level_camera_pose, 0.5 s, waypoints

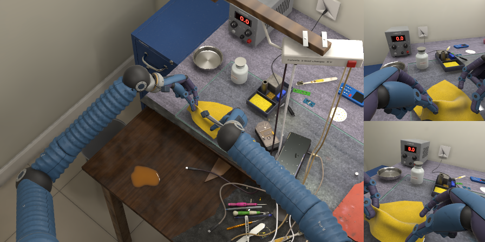R 88 1623 1056, -40 83 39, 71 0 71, 27, tips 16 11 144, 15 71 142, 6 35 79, -9 32 70. L 2 1606 1117, 54 77 -35, -55 0 -84, 0, tips 16 -32 145, 15 -51 141, 7 -37 67, -9 -35 58. Camera 1731, -2 84 55, 100 2 0
R522906514460583539571500571027t500500500i500500500m500500500r500500500 L500902529554577465445500416000t500500500i500500500m500500500r500500500

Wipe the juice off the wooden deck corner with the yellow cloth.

R522912515460583540571500571026t499501500m500500501 L501904530554577465445500416000t500482498i502514494m500500499r500501501
